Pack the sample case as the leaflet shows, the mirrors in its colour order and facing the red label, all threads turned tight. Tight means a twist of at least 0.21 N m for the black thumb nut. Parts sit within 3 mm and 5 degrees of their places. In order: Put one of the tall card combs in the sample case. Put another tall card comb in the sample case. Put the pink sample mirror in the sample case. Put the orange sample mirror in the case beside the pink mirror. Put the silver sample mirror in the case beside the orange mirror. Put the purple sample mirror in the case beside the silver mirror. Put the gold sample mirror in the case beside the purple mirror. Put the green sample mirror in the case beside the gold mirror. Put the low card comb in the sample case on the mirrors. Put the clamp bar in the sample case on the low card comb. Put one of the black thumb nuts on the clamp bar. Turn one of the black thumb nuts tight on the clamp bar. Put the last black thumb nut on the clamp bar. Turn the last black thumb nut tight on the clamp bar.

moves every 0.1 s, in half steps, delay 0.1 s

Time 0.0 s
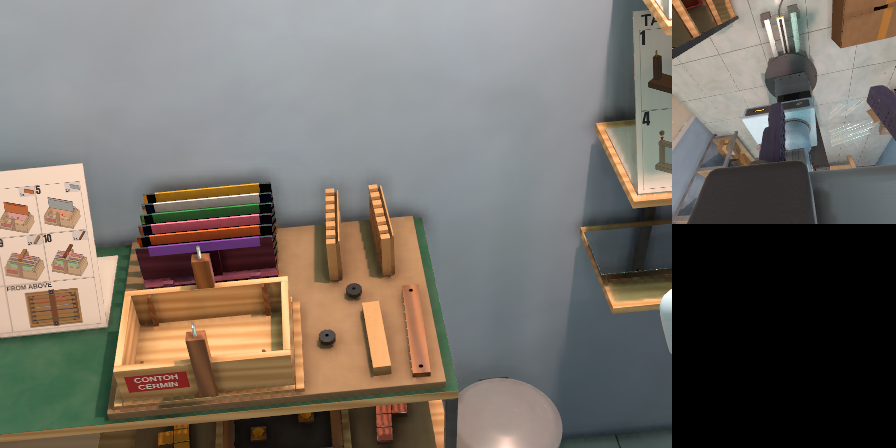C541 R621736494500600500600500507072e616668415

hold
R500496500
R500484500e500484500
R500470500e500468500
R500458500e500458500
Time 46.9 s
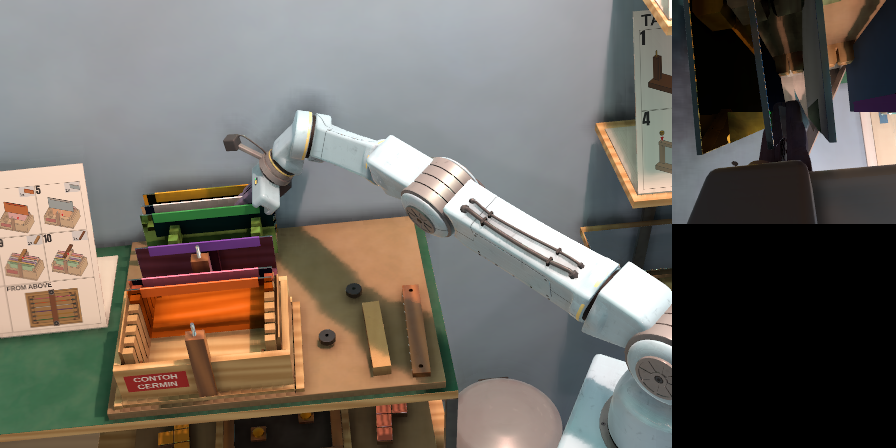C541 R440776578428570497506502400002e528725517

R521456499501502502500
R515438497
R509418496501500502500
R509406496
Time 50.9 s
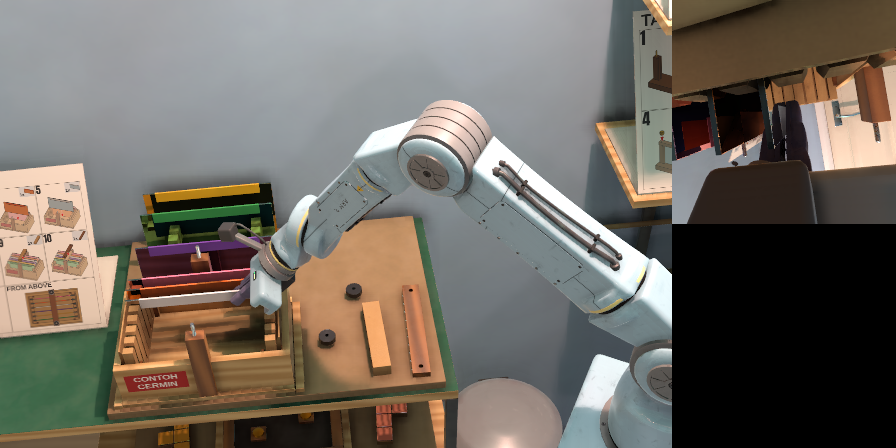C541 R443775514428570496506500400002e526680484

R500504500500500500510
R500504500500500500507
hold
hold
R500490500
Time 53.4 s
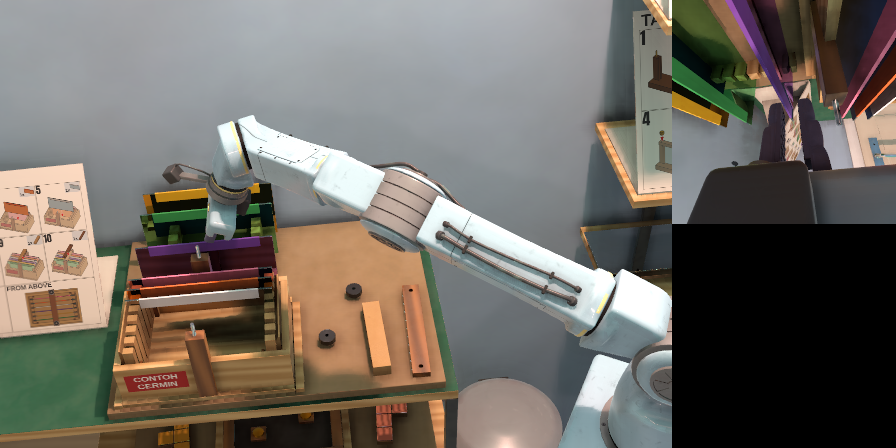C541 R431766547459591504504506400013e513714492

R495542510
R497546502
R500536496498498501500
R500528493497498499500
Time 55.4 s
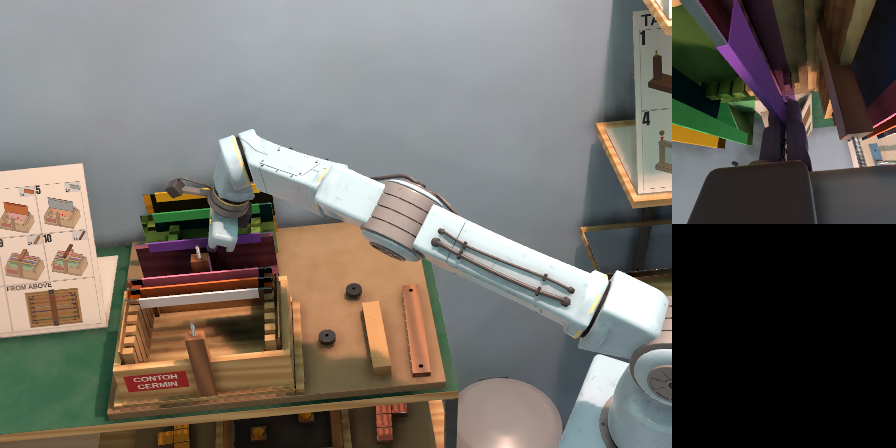C541 R431772547460591500506502400002e513715493

R502410496
R509400499
R517398501
R520398494497500499500
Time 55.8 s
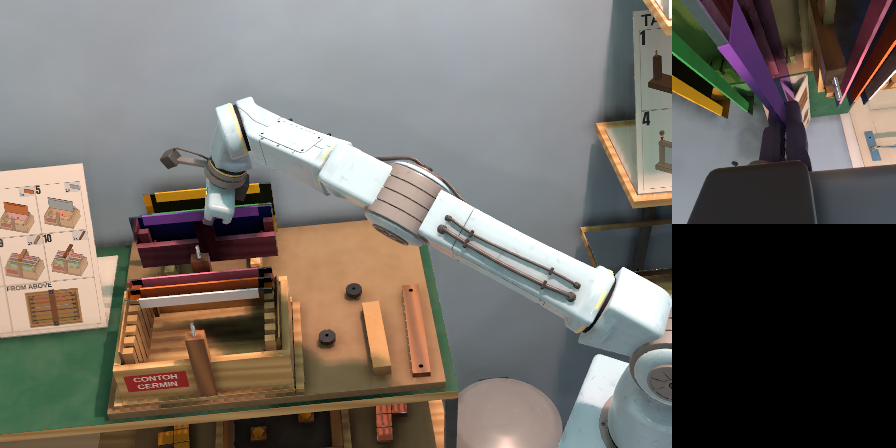C541 R433750547459591500506503400002e516706492

R515404483
R508424454
R501448421
R494476402
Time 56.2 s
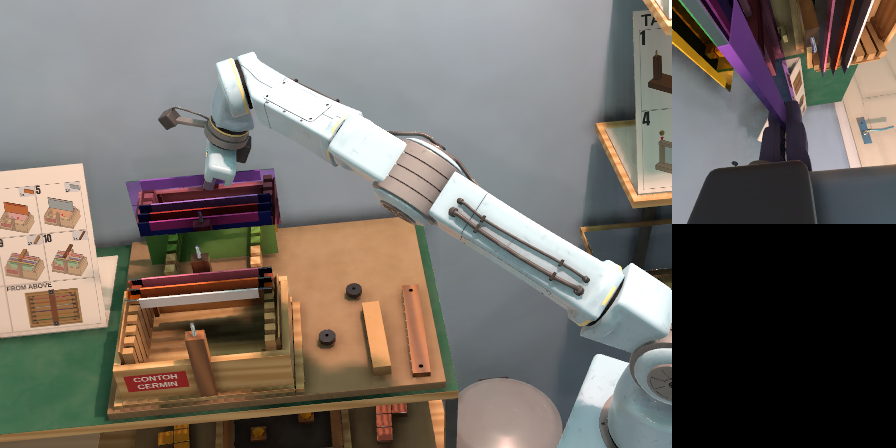C541 R435735540459591499506502400002e518692484

R491496401497500499500e495448408
R489508398
R488516401
R491542420
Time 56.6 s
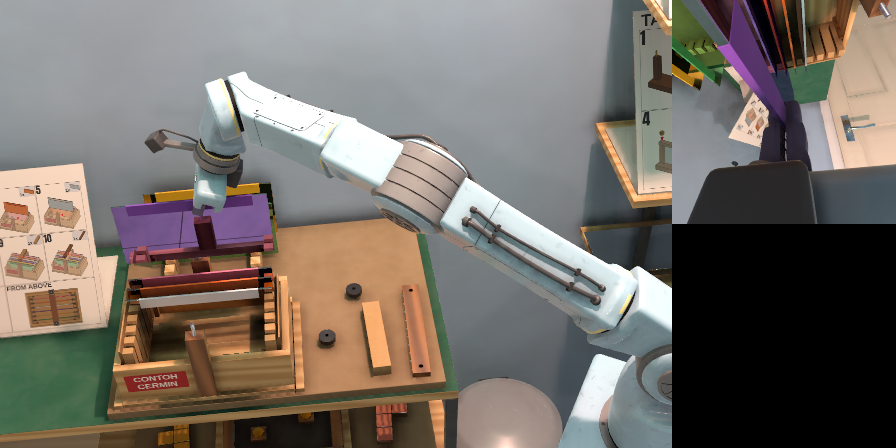C541 R433735515459591498506501400002e517683465

R494566447
R496566472
R499546491
R502522499
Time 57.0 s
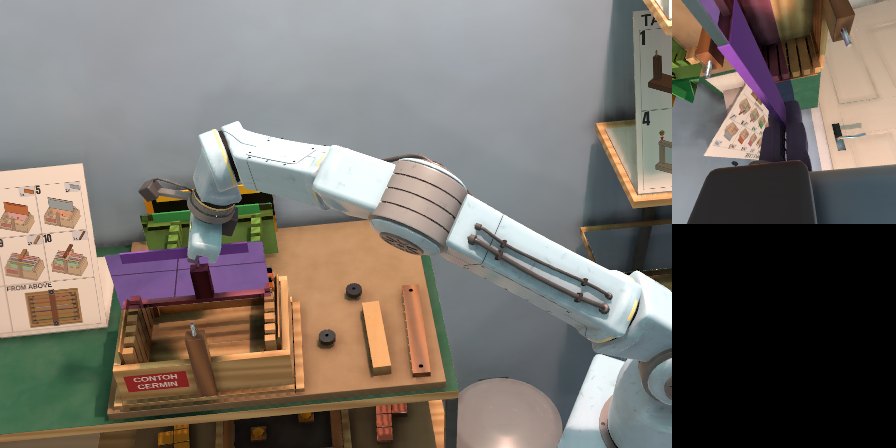C541 R432747508460591498506501400002e515684459

hold
R502498499
hold
R500502500
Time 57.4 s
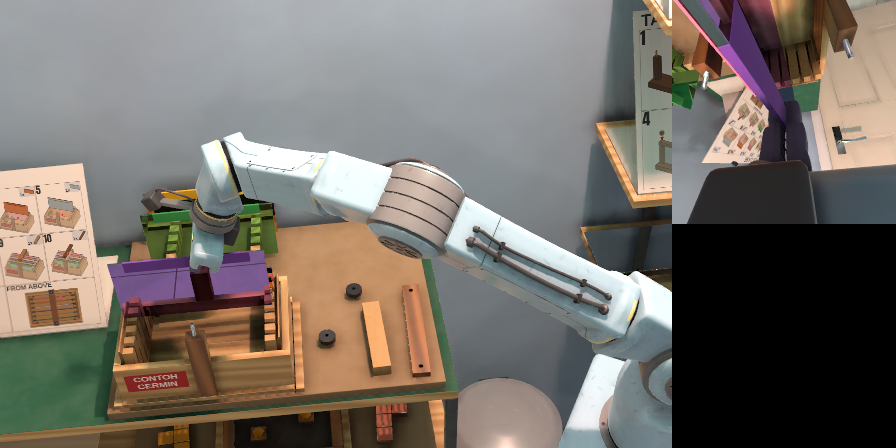C541 R432749508460591498506500400002e515684459

R499510503498500501500
R500520504
R500528504
R500532500
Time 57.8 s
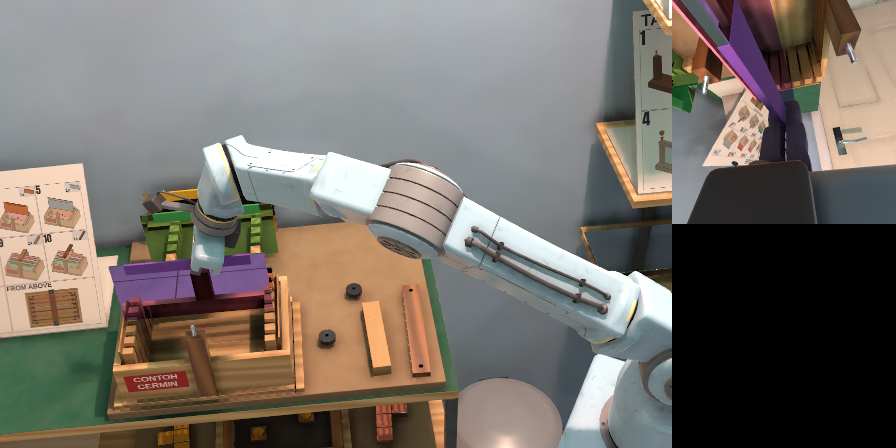C541 R432752508459591497506500400002e514685459

R500542500
R501552502
R500562500
R500562500
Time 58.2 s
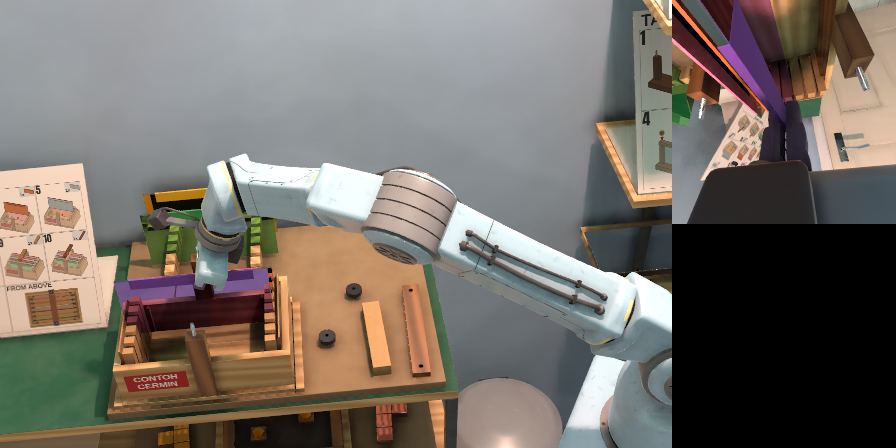C541 R432764508459591497506500400002e512689460

R500558500
R500546500
R500532500
R500522500
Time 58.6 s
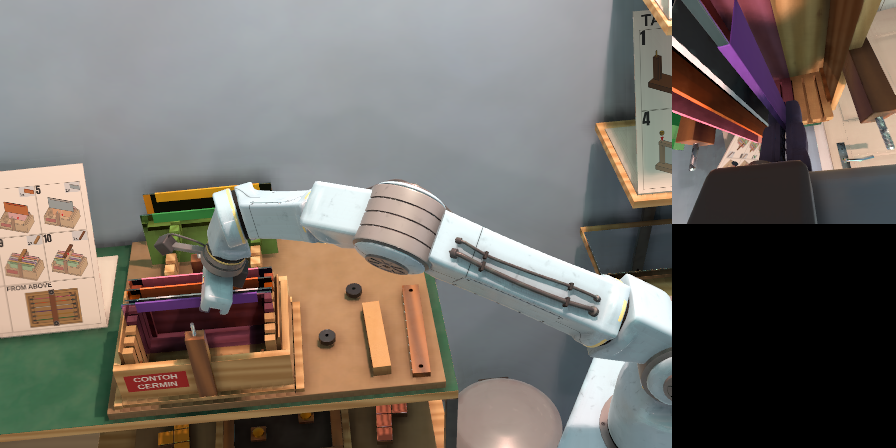C541 R432774508459591497506500400002e510694461

R500510500
hold
hold
R500504500501500502510
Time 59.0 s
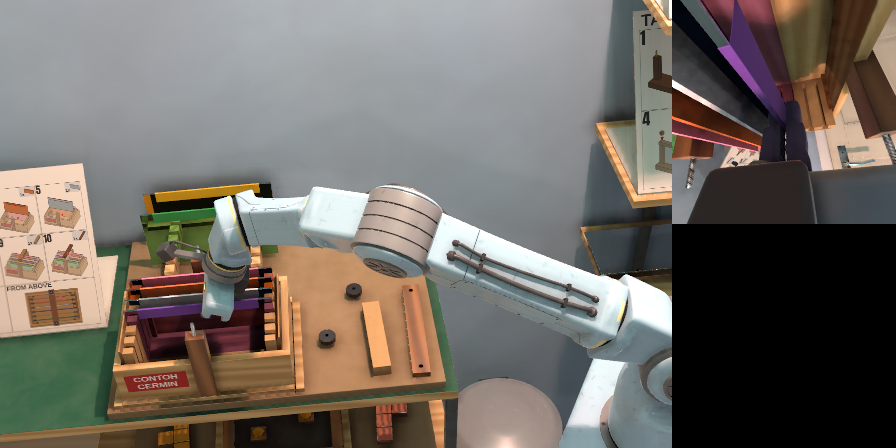C541 R432776508460591497506500400002e509695461

R500504500501500502507
hold
hold
R500490500
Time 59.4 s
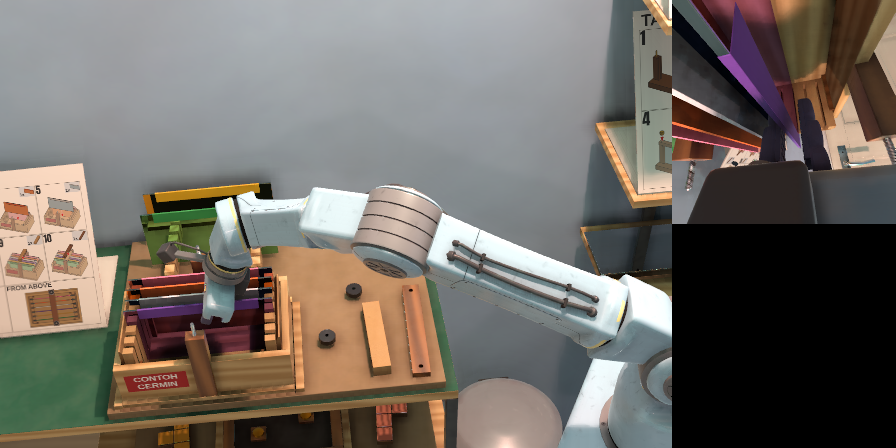C541 R432776508459591498506500400013e509695461

R499472503
R501456513499500503500
R505446530502502506500
R511456557503502512500
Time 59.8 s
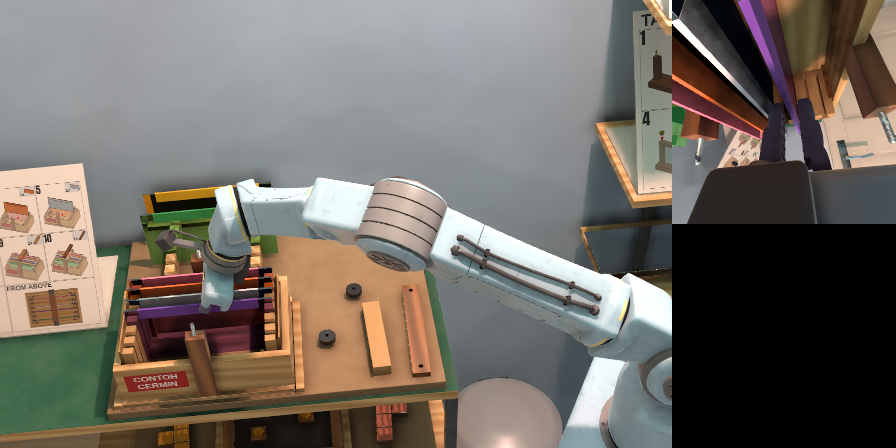C541 R433768511457590498505501400013e512691462

R516476580504502514500
R520494597503502515500
R520500597504500517500
R522500600505500516500
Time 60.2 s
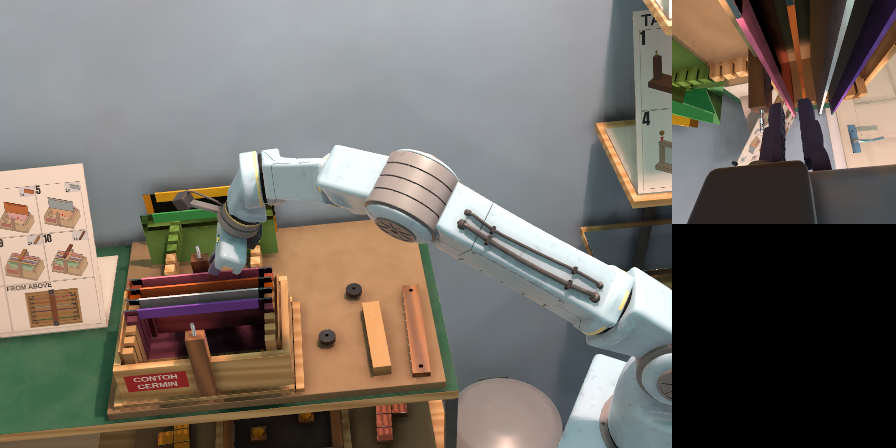C541 R436765531447585501504504400013e516689476

R521498598505502516500
R521498598504502517500
R521498598504500517500
R522498600504500517500
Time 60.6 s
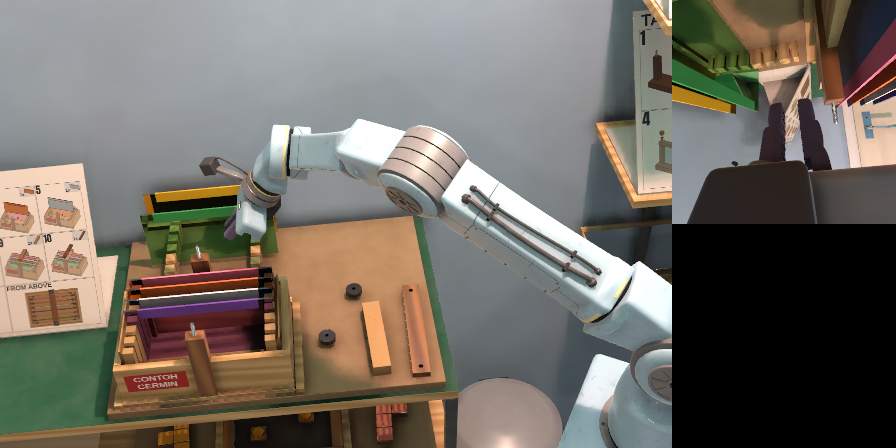C541 R441764552437578504503508400013e521693491

R520498597504502517500
R520498597504502517500
R520498594504500514500
R517498582503500512500
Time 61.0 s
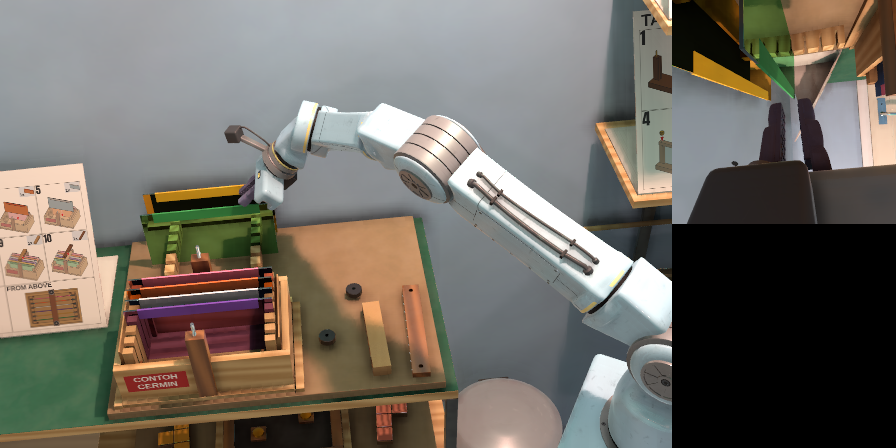C541 R445764573429570507501511401013e527702506

R513498561502502511500
R507500533503502508500
R504500514
R499498503
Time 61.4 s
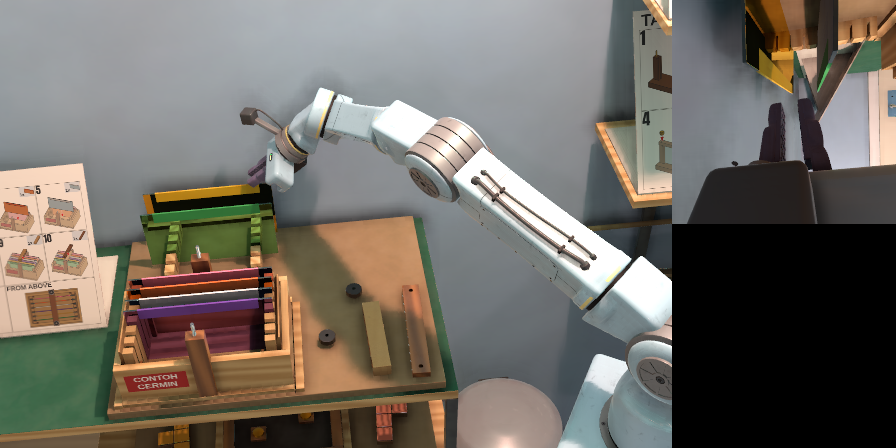C541 R447764582425566508500512401013e530707513

hold
hold
R491504515501500502500
R481508529500500504500
R478524533500500504500
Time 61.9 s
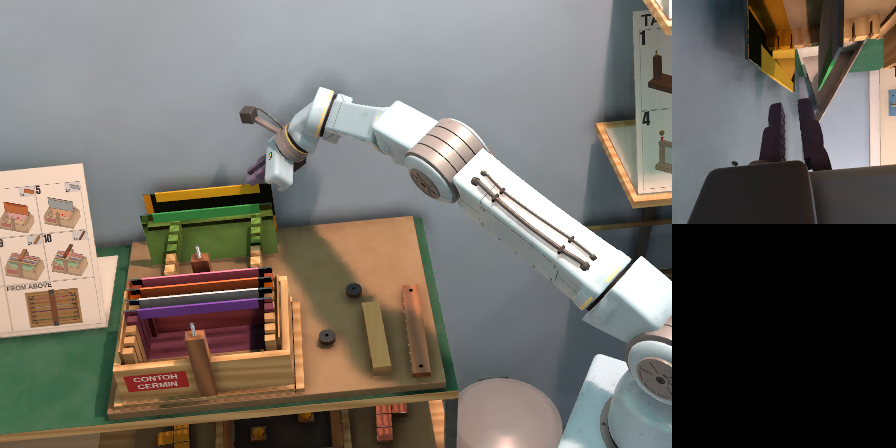C541 R446764584425565509499513401013e530714515

R482532524500498504500
R490542511
R497546502498498501500
R498538494
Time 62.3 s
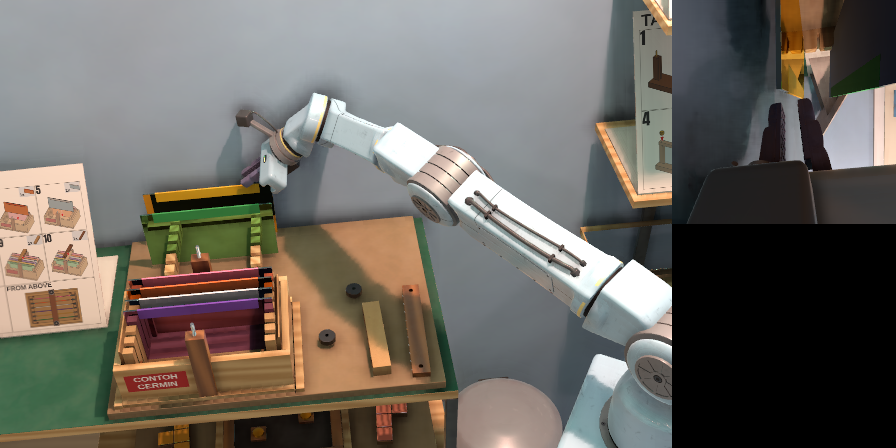C541 R443773588423564507500512401013e531728520

R501530494497498499500
R500514496
hold
hold
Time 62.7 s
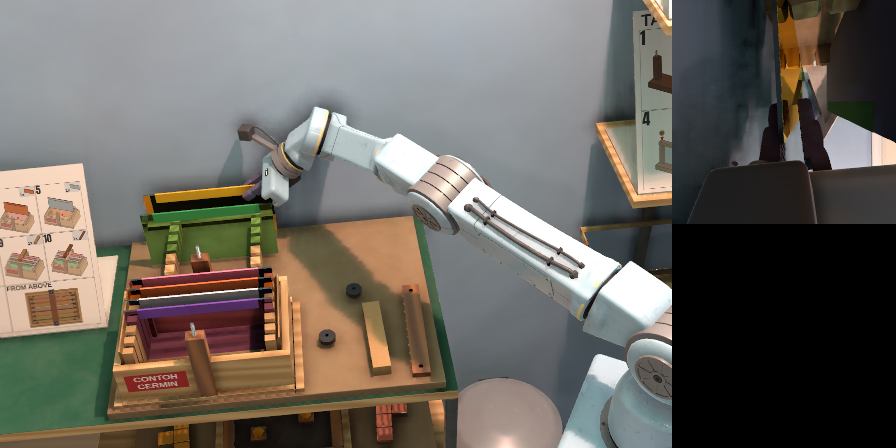C541 R443777587423564506501511401013e530730520

R502500499500500500487
R500500500
hold
hold
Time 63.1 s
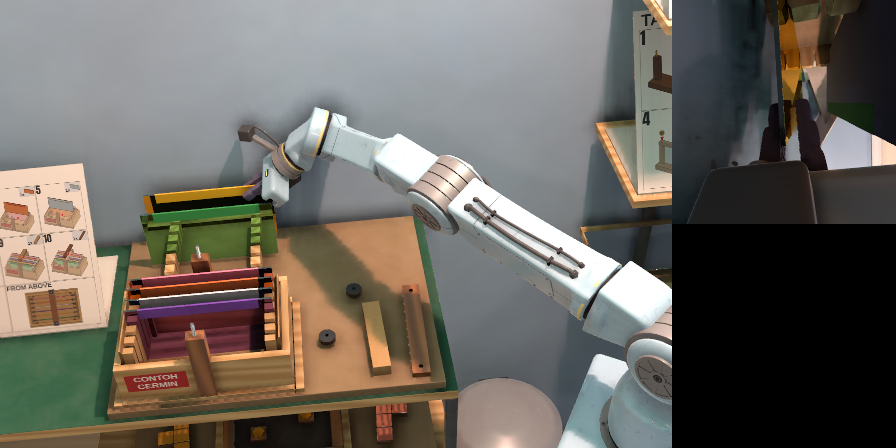C541 R443777587423564506501511401007e530730520

hold
hold
hold
hold
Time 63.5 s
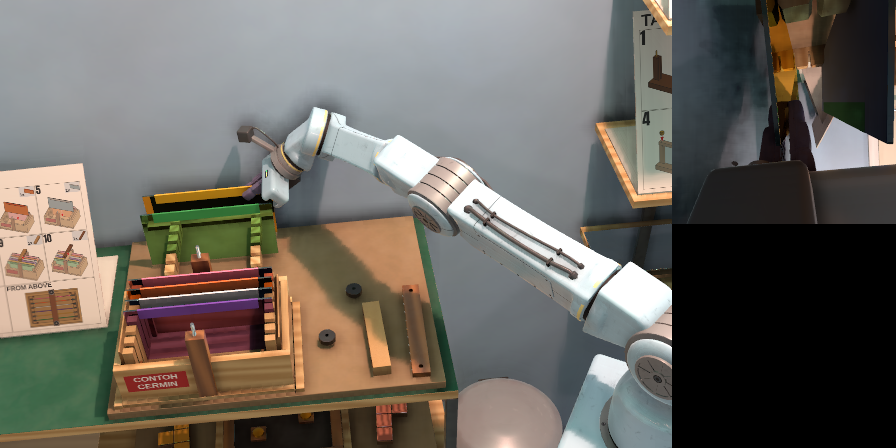C541 R443777586423564502504508400004e531731520

R508490512
R516478511
R525466505503502501500
R525458498501500502500
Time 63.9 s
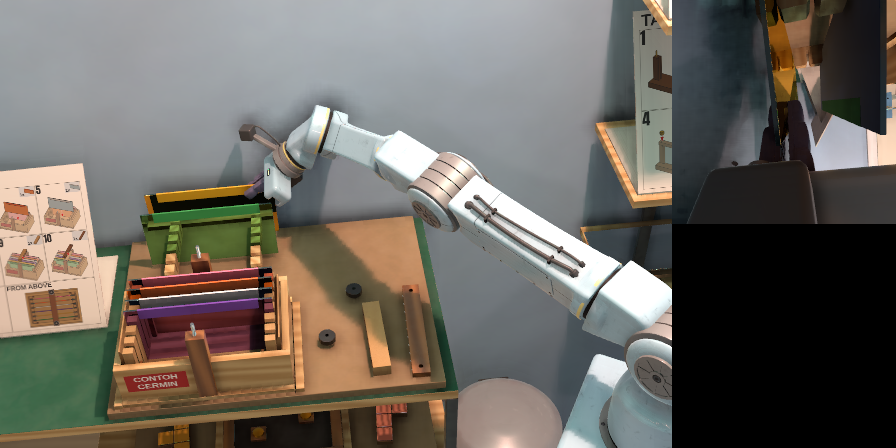C541 R445775585424564502504508400004e531724520

R521444496501500502500e501432483
R517422496501500502500
R513404494
R512398492
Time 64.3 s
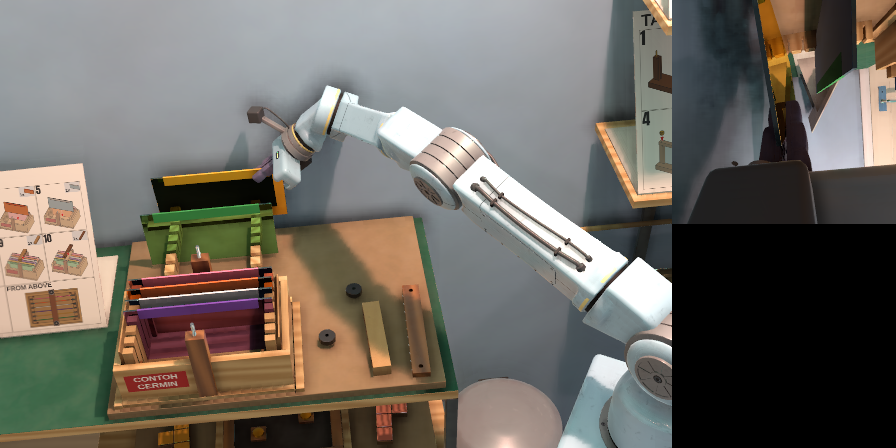C541 R449762584424564500506507400002e532710516

R512400478498500501500
R512408456
R507434429497500502500
R499458403
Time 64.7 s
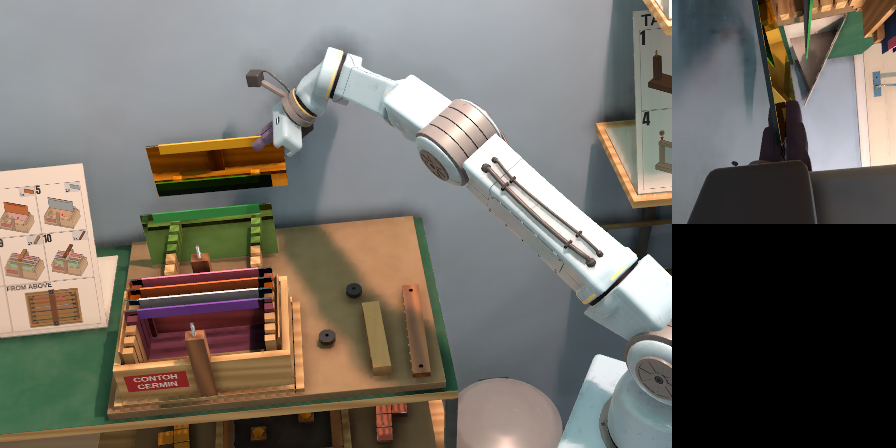C541 R452741578423564500505506400002e534691507

R494478392497500499500
R493482390497500499500
R493486390
R493486390496498500500
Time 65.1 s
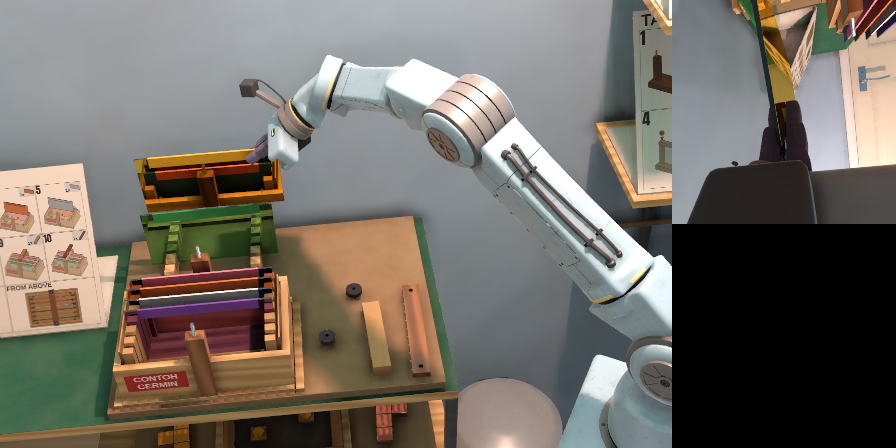C541 R451736554423564499505504400002e536674491

R493484390
R494484392
R494484392498500501500e515456431
R494486392
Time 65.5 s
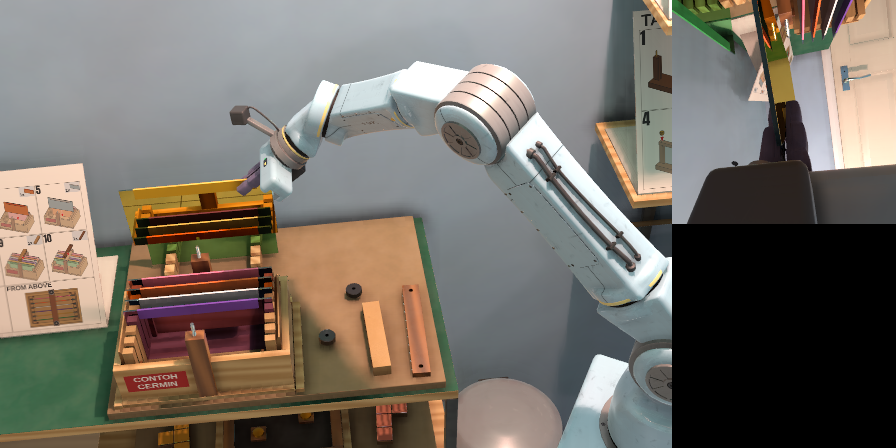C541 R450733530424565497506503400002e539663476

R494492392496500500500
R495506396
R495540422
R495572448
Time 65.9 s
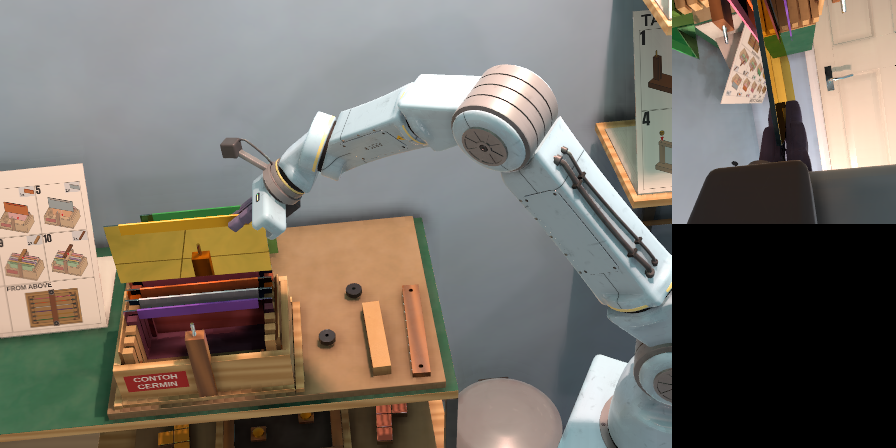C541 R448736506424564496506501400002e541658466

R498572478
R502554492
R503526501
R501508502
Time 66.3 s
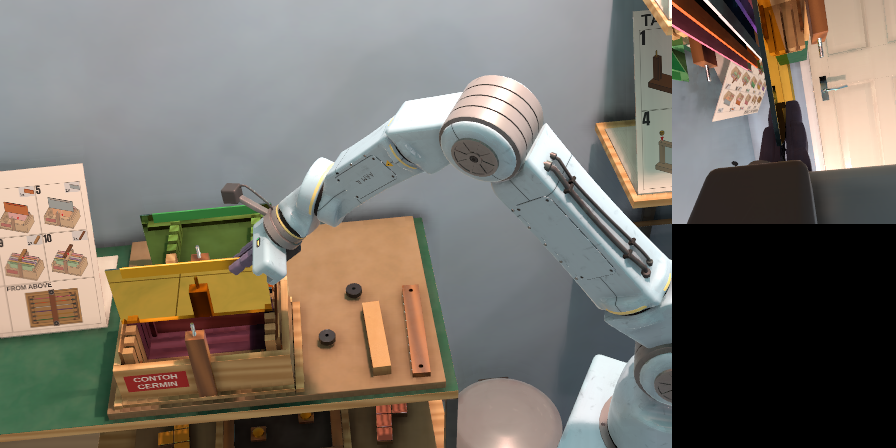C541 R448748503424565496506501400002e537662467

hold
hold
hold
R497510499499500503500
R497522499
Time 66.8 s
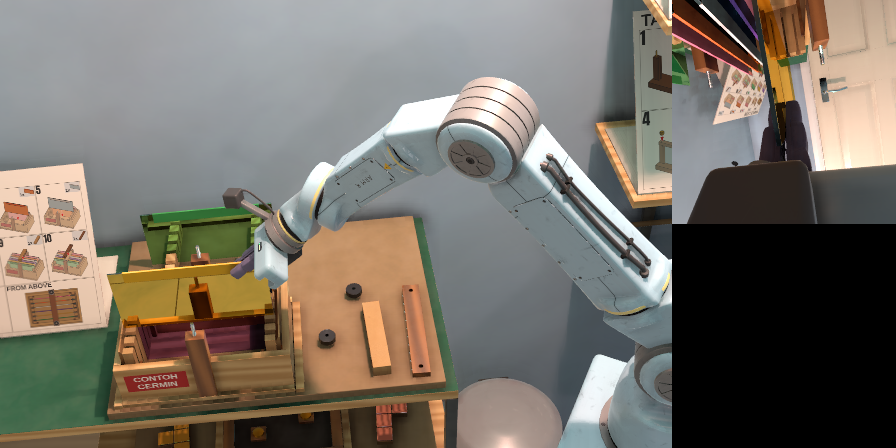C541 R448749503424564496506500400002e536663467

R497528499
R500532500
R502542499
R500554500
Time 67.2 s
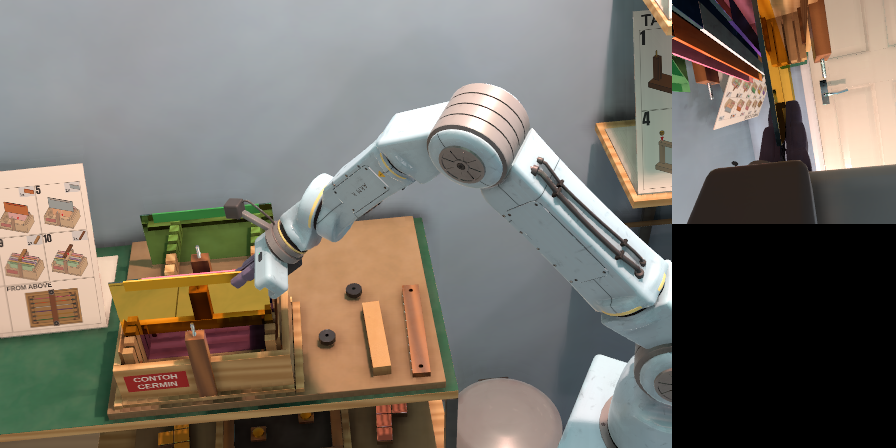C541 R448756503422563496506500400002e533666469

R494568499
R489578498
R493560497
R494544499
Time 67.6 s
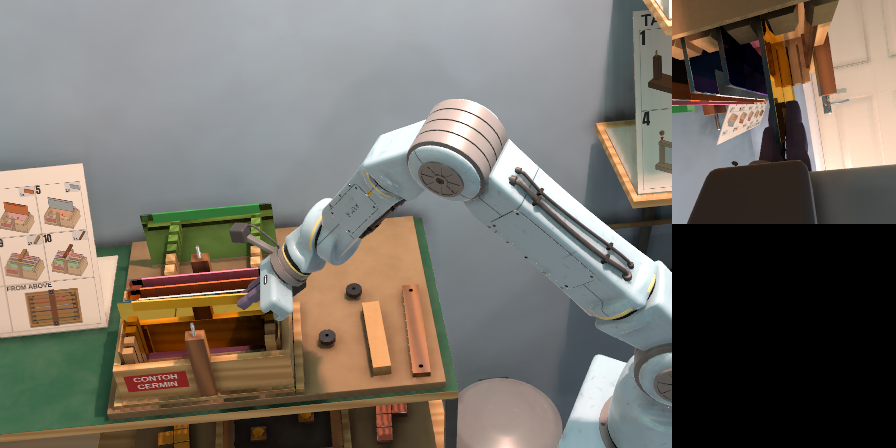C541 R448770503424565496506500400002e526674470

R494536499
R494524499
R494512499
hold
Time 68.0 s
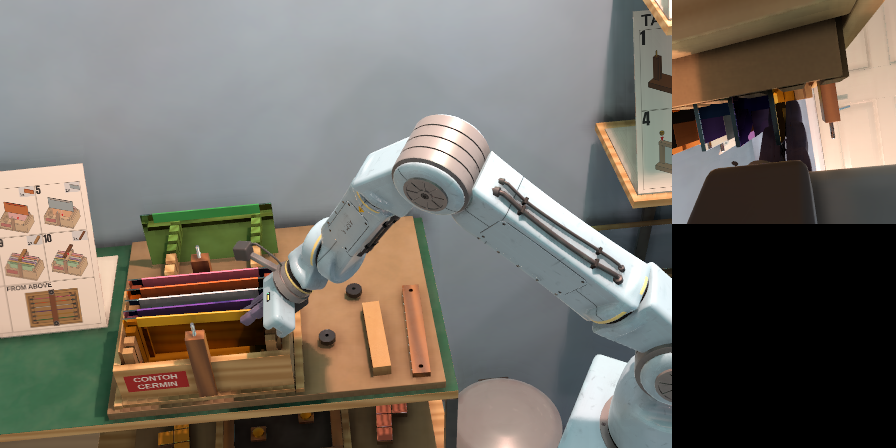C541 R448775503424565496506500400002e523677471

hold
R496506500499500503510
R496506500499500503507
R497504499
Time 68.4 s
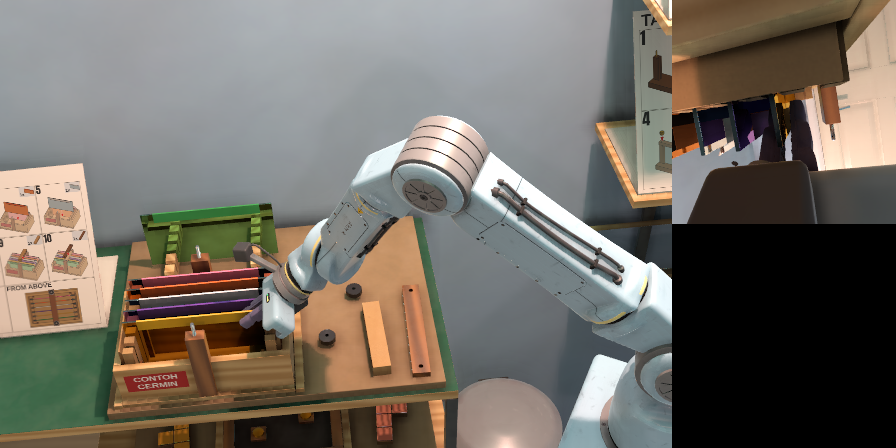C541 R448776503424565496506500400013e523678471

hold
R500488500
R499472503
R499454513
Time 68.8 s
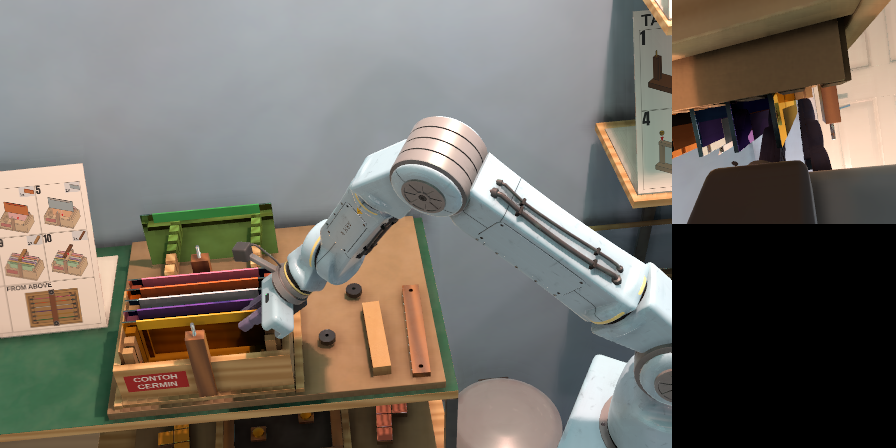C541 R447773503423564496506500400013e524676471

R496446531501500497500
R491456556502500496500
R483478580502502496500
R480496594502502496500
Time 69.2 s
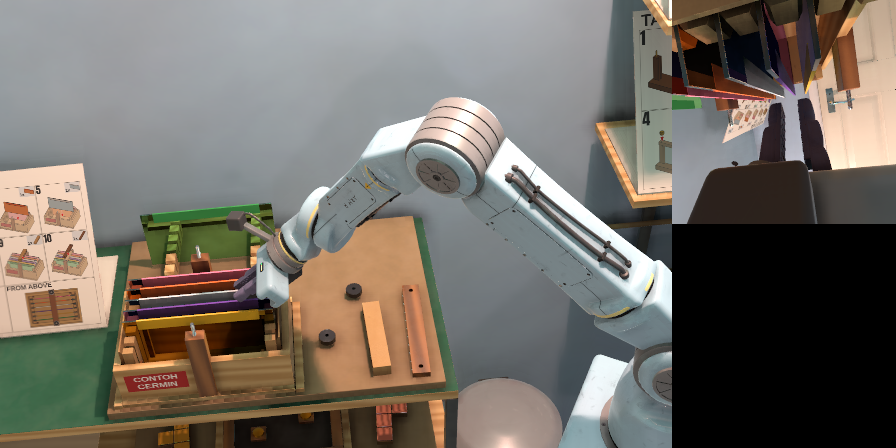C541 R445764514425566497505501400013e527674476

R480500598502502496500
R483498599502502496500
R483498599504500495500
R481500600504500495500
